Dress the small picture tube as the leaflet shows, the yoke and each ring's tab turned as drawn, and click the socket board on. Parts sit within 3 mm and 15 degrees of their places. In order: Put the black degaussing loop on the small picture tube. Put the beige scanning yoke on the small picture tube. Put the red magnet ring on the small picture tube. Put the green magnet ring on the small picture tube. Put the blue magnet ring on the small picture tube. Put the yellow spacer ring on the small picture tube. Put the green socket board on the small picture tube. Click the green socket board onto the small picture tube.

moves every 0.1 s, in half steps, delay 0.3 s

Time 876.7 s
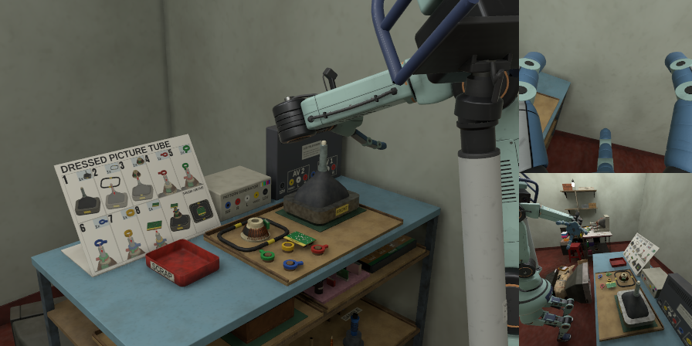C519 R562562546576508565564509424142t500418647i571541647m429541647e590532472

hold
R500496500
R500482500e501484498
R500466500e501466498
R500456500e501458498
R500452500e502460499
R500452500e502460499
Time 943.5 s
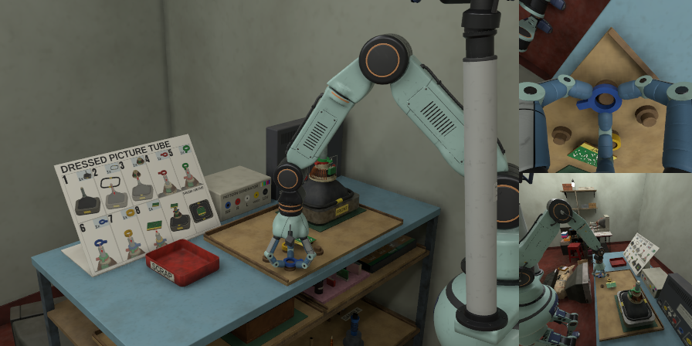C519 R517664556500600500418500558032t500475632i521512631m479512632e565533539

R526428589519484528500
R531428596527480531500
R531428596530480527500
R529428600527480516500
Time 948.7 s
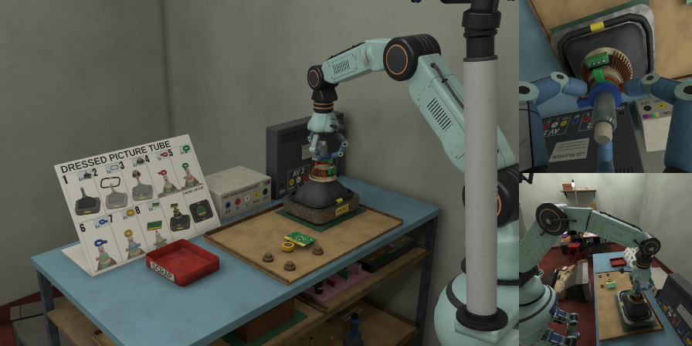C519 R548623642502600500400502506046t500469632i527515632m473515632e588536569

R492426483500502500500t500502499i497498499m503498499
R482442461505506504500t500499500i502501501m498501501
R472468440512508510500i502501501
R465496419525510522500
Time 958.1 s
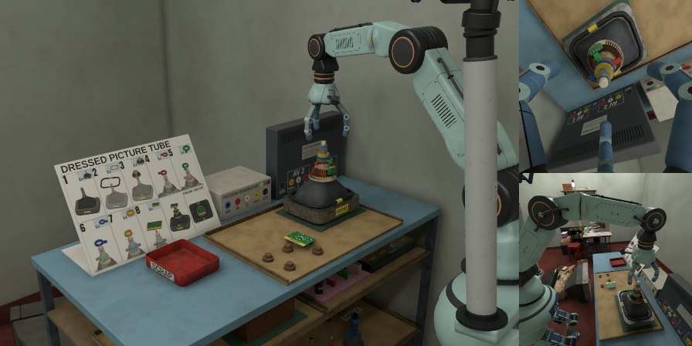C519 R547599640501600503405500532107t500435647i552530647m447531647e590530563

R470546402532516547500t500509500i497498500m504498500
R472576411515518535500t500509500
R473598419497518524500t500499500i496498500m504497500
R473610434482518511500t500503500i492495499m509494499
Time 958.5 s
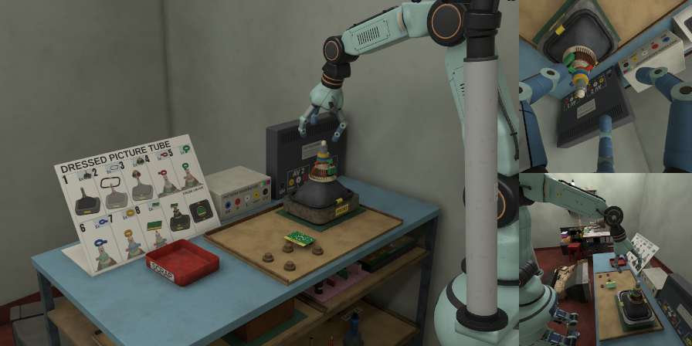C519 R539596621476592532414465538085t500445647i541524647m458525647e603511536

R477614443473518499500i498499500m502499500
R478610454462518481500t500508499i496498499m505497499
R479606458452516465500t500502500i504503500m496503500
R478600460453514459500
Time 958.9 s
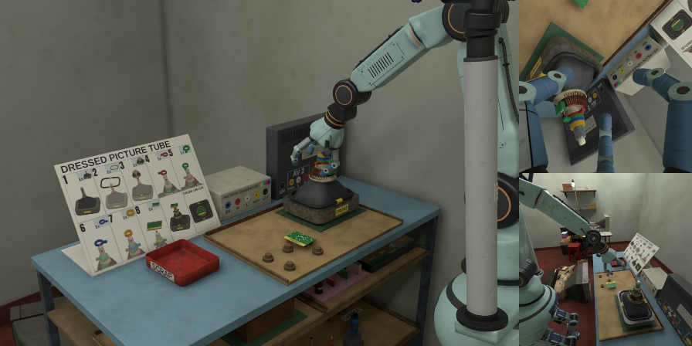C519 R533615604464585538429449548075t500450647i537521646m462522647e604510531

R481594463461512462500
R488576469474508474500
R492552479489504488500
R497526489497500497500
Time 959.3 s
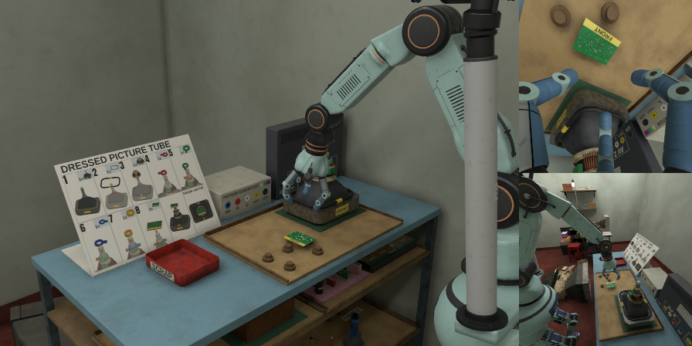C519 R529638594487598512429482568072t500455647i538522646m462522646e587520544

R499508496
R500500500500500500500
hold
hold
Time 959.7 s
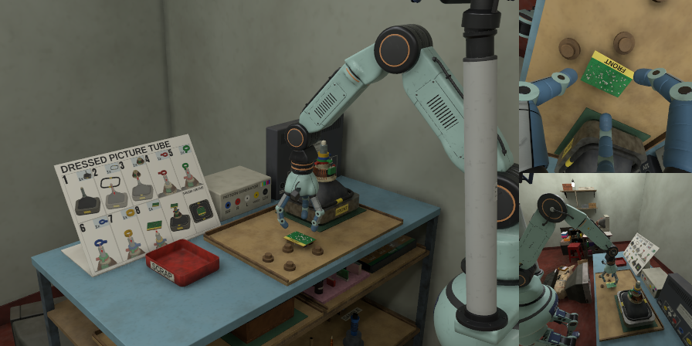C519 R527651589500600500431500572075t500454647i539523646m461523646e577529550

R500518500
R502536501
R501542502499498502500
R501540502
R500534500500500500500
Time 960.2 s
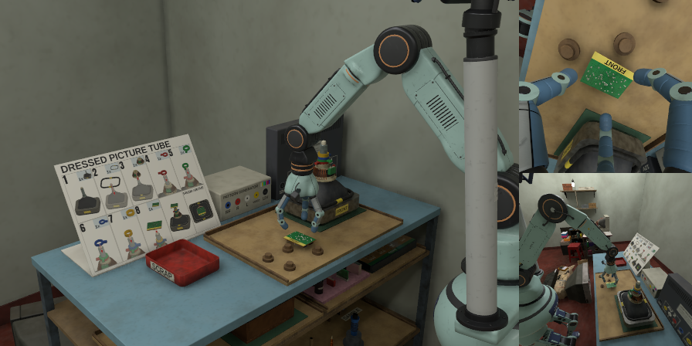C519 R527652589500600500431500572075t500454647i539523646m461523646e576530550

R501526498
R501514498
R500504500
hold
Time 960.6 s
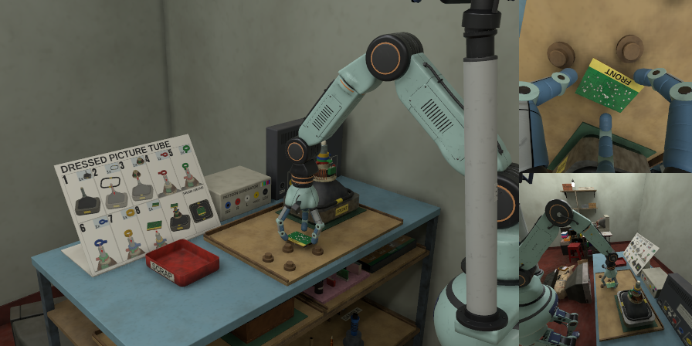C519 R527661589500600500430500572075t500454647i539523646m461523646e573534553

R500500500
Rt500505500i496497500m504497500
hold
Rt500505500i496497500m504497500
Rt500505500i496498500m504498500
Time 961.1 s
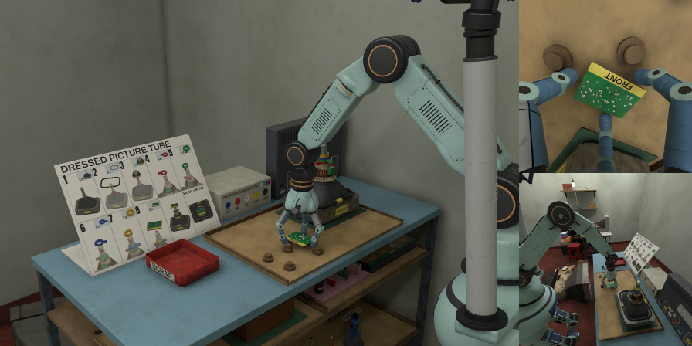C519 R527663589500600500430500572075t500455647i539523646m461523646e572535554

Rt500502500i498499500m502499500
Rt500504499i494497499m506497499
Rt500505499i493496499m507496499
Rt500506498i492496498m508496498
Rt500506499
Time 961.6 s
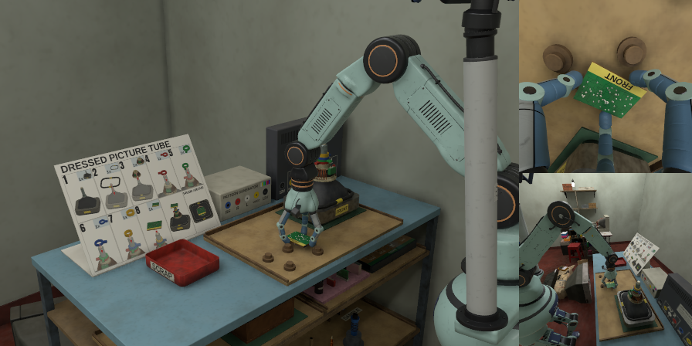C519 R527663589500600500430500572063t500461647i535520646m465520647e572535554

R500496500
R500492500
R500488500
R500486500
hold
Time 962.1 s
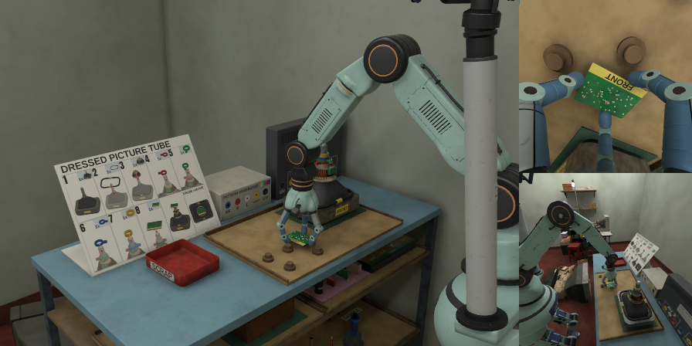C519 R527662589500600500430500572061t500463646i534519646m466519646e572535554

R500498500
hold
hold
R499482502
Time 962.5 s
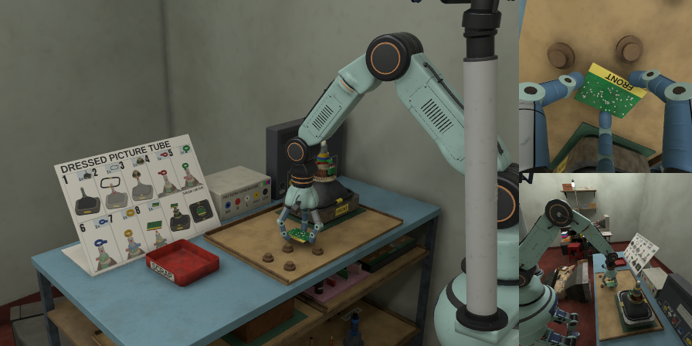C519 R527660589500600500430500572061t500463646i534519646m466519646e573533553

R501462504
R507442519505492506500
R511428532513482512500
R514424544523470521500
R517430549534458526500
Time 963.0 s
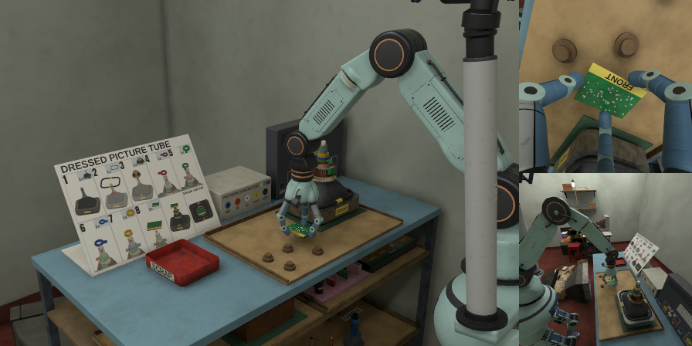C519 R527655590499600500430499571061t500463646i534519646m466519646e575531552

R519436549541454524500
R517436549543452517500
R517430555540446505500
R518426559535444494500
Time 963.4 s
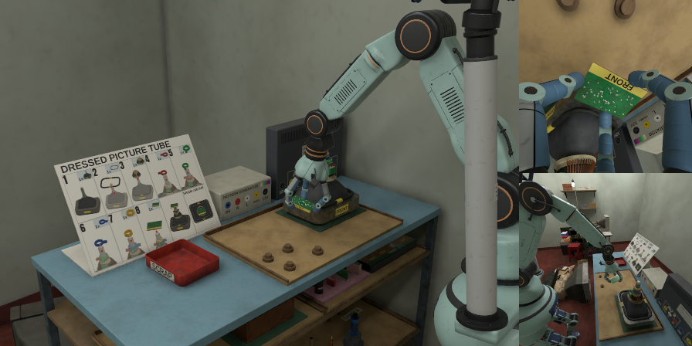C519 R530639600481597518417475549061t500463647i534519646m466519646e587521546

R518420566530442482500i492497499m508497499
R518420568524442474500
R516424567511444468500
R516430567498446462500
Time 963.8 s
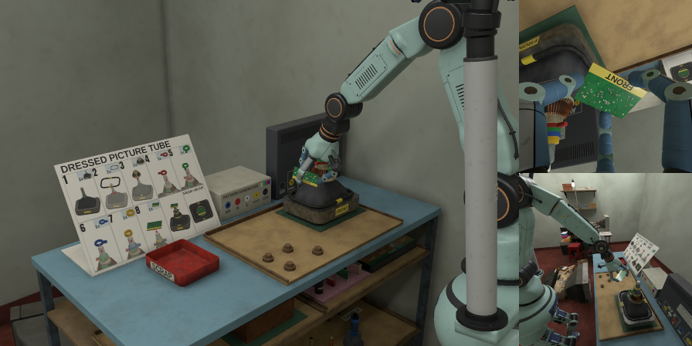C519 R534623612469589534406466503061t500463647i534519646m466519646e598514540

R514438567487448459500
R512442566478452460500
R514448567473458465500
R516456567470464473500
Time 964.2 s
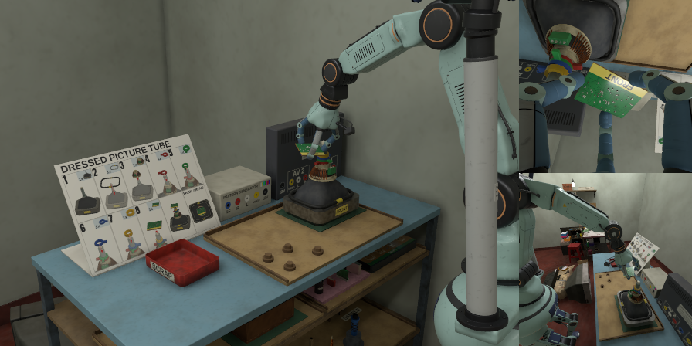C519 R539607627479594527408490462061t500463646i534520647m466520647e599515542

R516468561478476481500
R512482551488488490500
R506490529495496496500
R502498509
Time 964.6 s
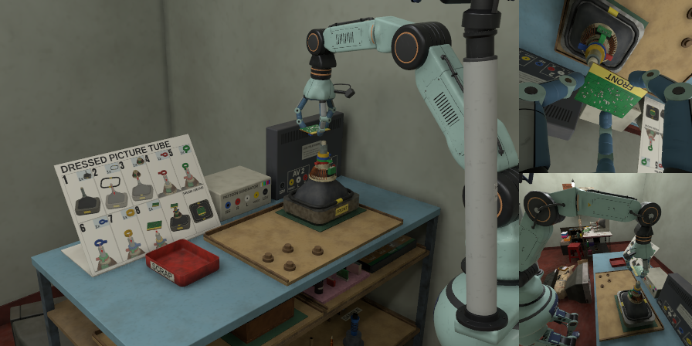C519 R543596640497600504423500436061t500463646i534520647m466520647e590529562

hold
hold
R514512496
R526522489t500504499i491497498m509497498
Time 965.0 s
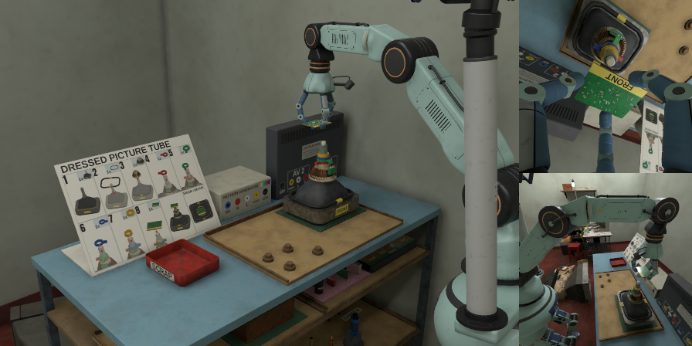C519 R544594646500600500425500434061t500463646i534520647m466520647e587538571

R527528487
R519530491
R511528497
R504522499
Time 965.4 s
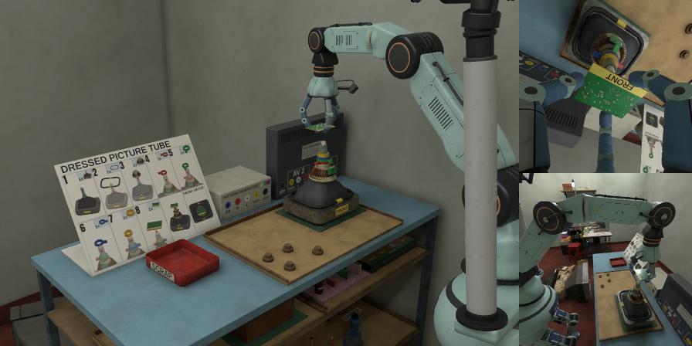C519 R548597644500600500425500434061t500463646i534520647m466520647e589535569

R501512498
hold
R500498500
hold
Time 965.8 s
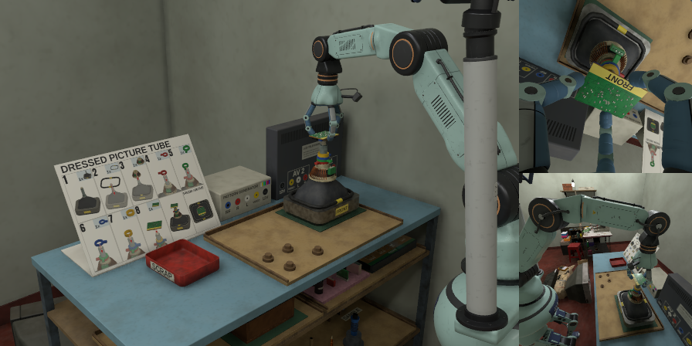C519 R550603643500600500425500434061t500463646i534520646m466520647e591533567

hold
R500502500
hold
R500502500
R500502500
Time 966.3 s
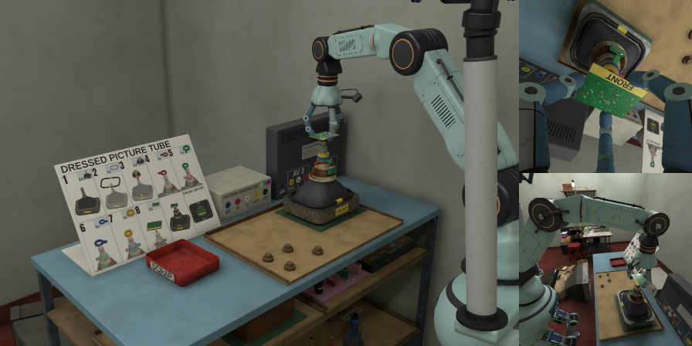C519 R550603643500600500425500434061t500463646i534520647m466520647e590533567

hold
R500502500
hold
R500502500
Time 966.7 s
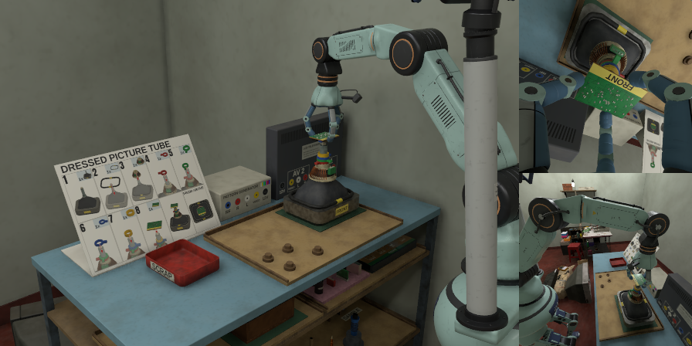C519 R550603643500600500425500434061t500463646i534520647m466520647e590533567

R500502500
R500502500
R500500500
hold
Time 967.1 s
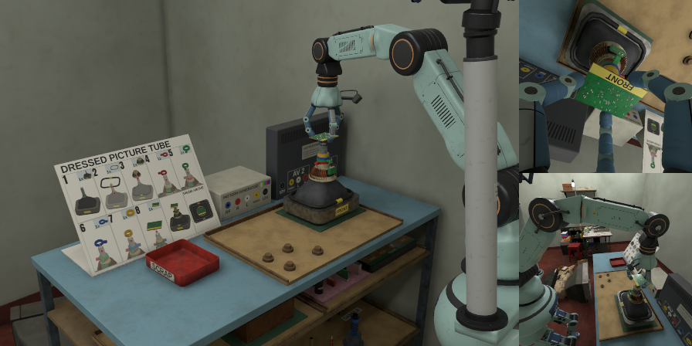C519 R550604643500600500425500434061t500463646i534520646m466520647e590533567

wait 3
Rt500503500i491497498
hold
R498500499
hold
R498500499
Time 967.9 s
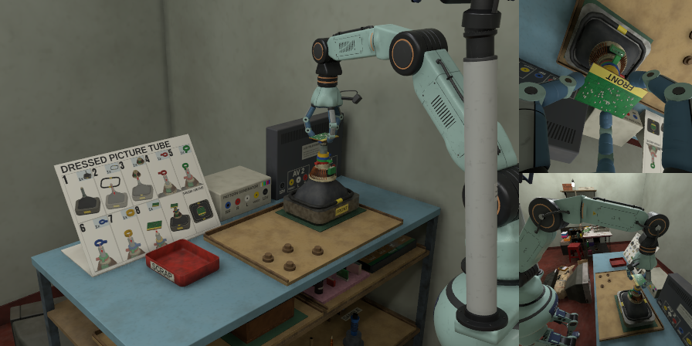C519 R550604643500600500425500434061t500463646i534520646m466520647e590533567

hold
hold
R501500498
hold
hold
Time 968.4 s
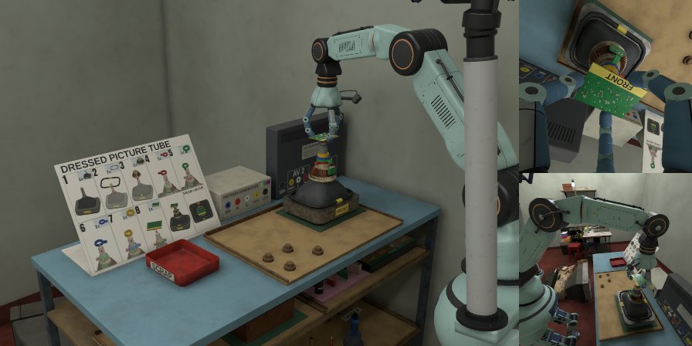C519 R550604643500600500425500434061t500463647i534520646m466520647e590533567

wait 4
R500500500
R501502502
hold
R500500500
hold
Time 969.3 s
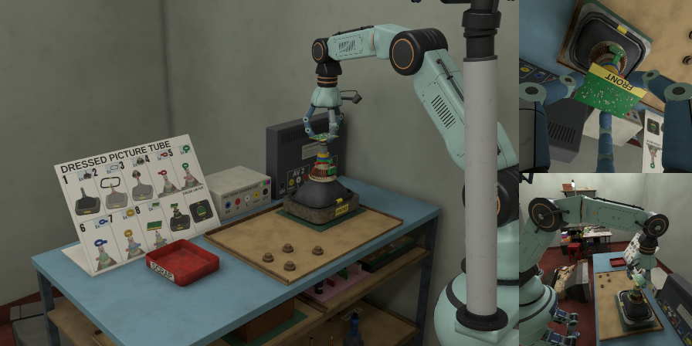C519 R550604643500600500425500434061t500463647i534520646m466520647e590533567

hold
hold
Rt500501499i496499499m504499499
Rt500501500i500500501m501500500
